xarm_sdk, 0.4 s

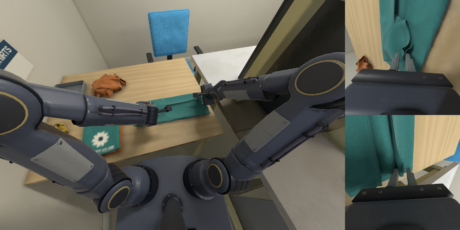R 505 -226 29, 56 10 -82, 81 14 57, 22. L 396 84 42, 56 10 -82, -81 -14 -57, 16. Base. Head -5 58. Camera 41 -6 585, 53 -5 -85, -9 -100 0
right.set_servo_cartesian([505.4, -225.9, 28.8, 145.1, 0.1, 100.0])
right.set_gripper_position(171)
left.set_servo_cartesian([396.0, 84.5, 42.5, -145.2, 0.2, -80.2])
left.set_gripper_position(124)
base.move(0.0, 0.0, 0.0)
head.move(-4.9, 58.0)

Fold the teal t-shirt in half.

right.set_servo_cartesian([484.7, -229.8, 38.8, 145.2, 0.1, 100.1])
right.set_gripper_position(233)
left.set_servo_cartesian([375.5, 81.4, 53.5, -145.1, 0.2, -80.3])
left.set_gripper_position(230)
base.move(0.0, 0.1, 0.0)
